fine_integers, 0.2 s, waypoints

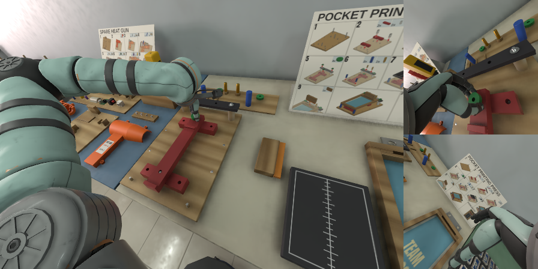R 540 -272 1085, 0 0 -100, 94 34 0, 81, tips 13 -10 103, 18 89 104, 3 90 105. L 484 342 926, -1 0 -100, -72 -70 1, 21, tips 16 -22 104, 20 -56 105, 5 -55 105. Base. Head 36 35. Camera 201 52 1252, 49 49 -72, 57 -81 -16
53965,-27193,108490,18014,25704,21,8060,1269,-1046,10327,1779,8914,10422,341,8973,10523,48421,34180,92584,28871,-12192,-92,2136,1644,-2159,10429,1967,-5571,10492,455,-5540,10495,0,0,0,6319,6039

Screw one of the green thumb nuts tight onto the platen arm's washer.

54038,-27157,108511,17934,25783,92,8060,1258,-1031,10331,1785,8896,10429,337,8961,10529,48421,34180,92584,24172,-20062,46,563,987,-3996,9819,1858,-4594,10197,455,-4740,10195,-2,-1,-3,6317,6039
